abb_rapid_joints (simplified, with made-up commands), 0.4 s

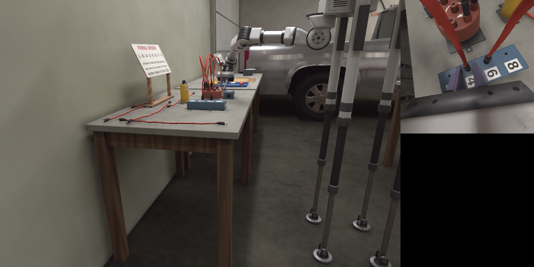R joints 7 96 119 70 -87 -105 -154, 755 -231 867, 13 68 -72, 98 -18 1, 24. Torso joints 664. Base. Camera 450 1411 1102, 26 -92 -31, -96 -26 -3
MoveAbsJ [7.4,96.4,118.7,70.2,-87.0,-105.0,-154.0], v10, fine, tool0;
g_MoveTo 23.9;
Set_torso [663.8];
Set_base [0.0,0.0,0.0];

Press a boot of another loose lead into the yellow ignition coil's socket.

MoveAbsJ [8.4,96.4,117.7,69.2,-87.4,-105.5,-154.2], v30, fine, tool0;
Set_base [0.0,-0.2,0.0];
